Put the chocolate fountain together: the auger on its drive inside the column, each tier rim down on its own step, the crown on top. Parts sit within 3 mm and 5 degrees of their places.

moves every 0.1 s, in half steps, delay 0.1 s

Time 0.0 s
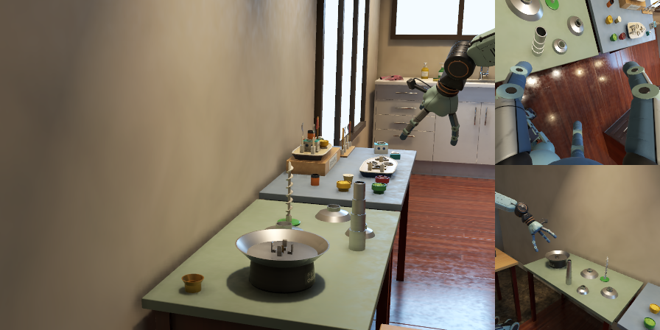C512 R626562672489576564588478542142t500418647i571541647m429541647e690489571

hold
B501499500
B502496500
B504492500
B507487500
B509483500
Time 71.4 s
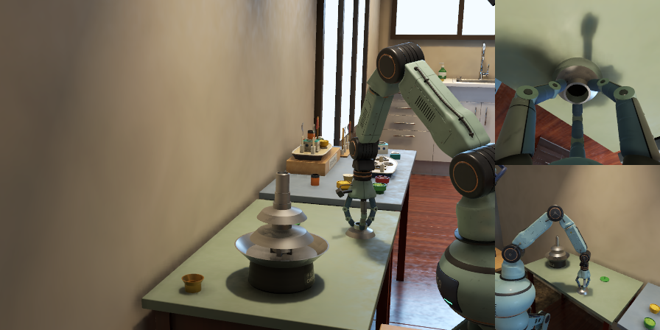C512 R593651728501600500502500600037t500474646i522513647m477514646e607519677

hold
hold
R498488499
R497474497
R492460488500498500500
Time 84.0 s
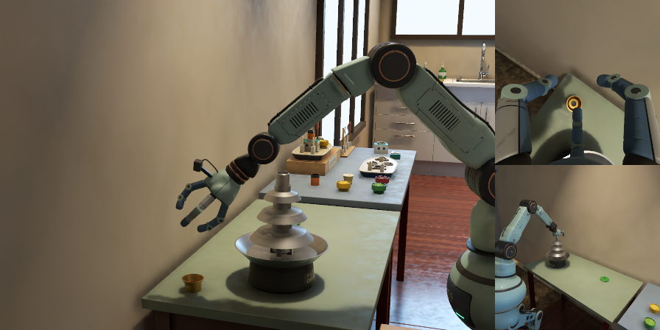C512 R465610606427568502511509599069t500457647i537521647m463521647e582516603

R507522498502504504500
R508522499505504504500
R510532498509506505500
R515546497513510506500
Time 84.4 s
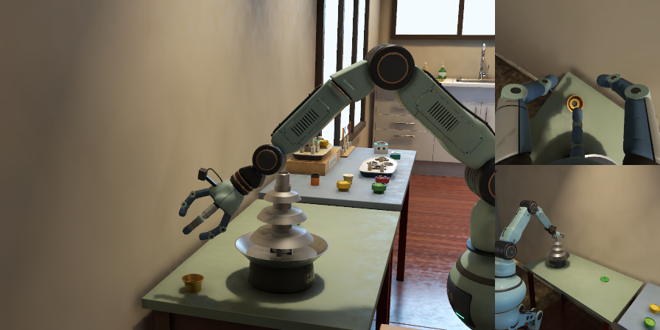C512 R467614606424565505514508599069t500457647i537521647m463521647e580518602

R517552496517514504500
R518554497523516501500
R517552499527518499500
R518552497528520495500
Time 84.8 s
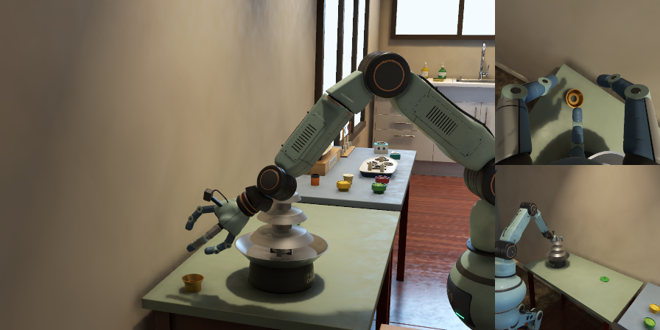C512 R470626606424561522524494597069t500457647i537521647m463521647e575524596

R517552496529520491500
R514548496529520488500
R511542496525520487500
R511538496523518485500
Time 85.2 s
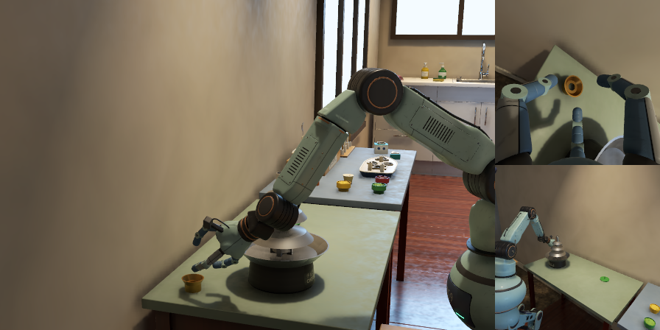C512 R474636606433558546537472589069t500457647i537521647m463521647e569534588

R508528497518514489500
R507520498511510491500
R503510500504506495500
hold
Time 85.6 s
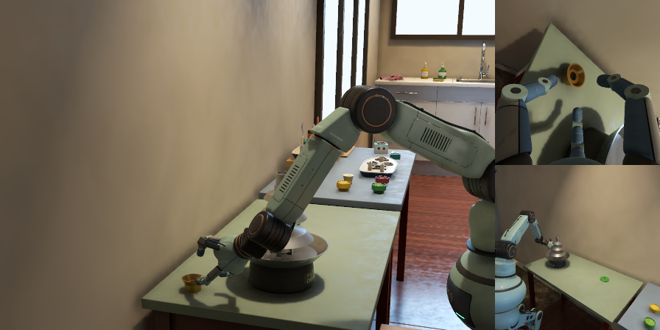C512 R476642606443558558542459581069t500457647i537521647m463521647e566540585

hold
hold
hold
R493506505t500501500i498499500m502499500
R485514514t500505499i494496499m506497499
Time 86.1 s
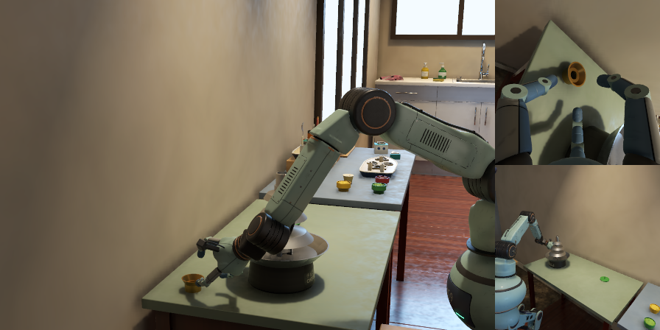C512 R475643606443558559542460581069t500457647i536521647m463521647e566541585

R476524522t500505500i497498500m504498500
R469530526t500504499i496498499m504498499
R468530528t500499500i500501500m501500500
R474522525t500500501m499500500
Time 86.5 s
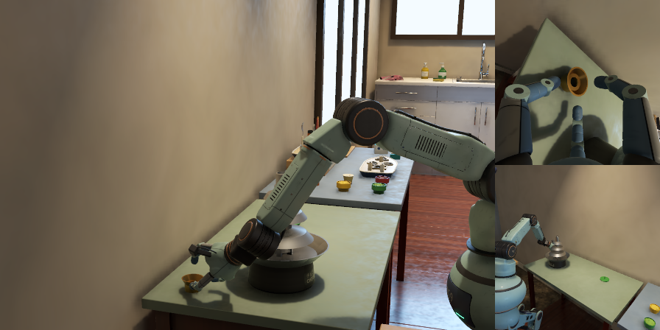C512 R469649611443558559542459581059t500462646i532519646m468519646e562548587

R480516523m499500500
R483514520t500501500i501500500
R484510515
R487506512
